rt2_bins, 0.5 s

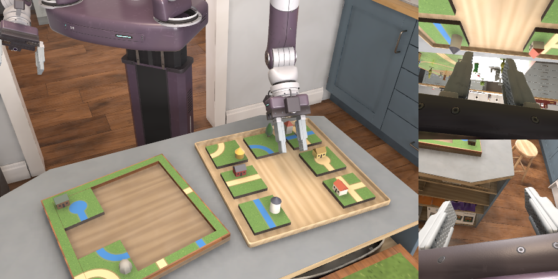R 287 -176 211, 70 51 -50, 71 -56 43, 94. L 243 564 106, 58 34 -73, -51 86 0, 41. Base. Camera 993 633 688, -74 -28 -61, -35 94 0

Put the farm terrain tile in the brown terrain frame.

0 128 128 128 128 128 128 0 60 170 111 127 129 156 144 128 128 128
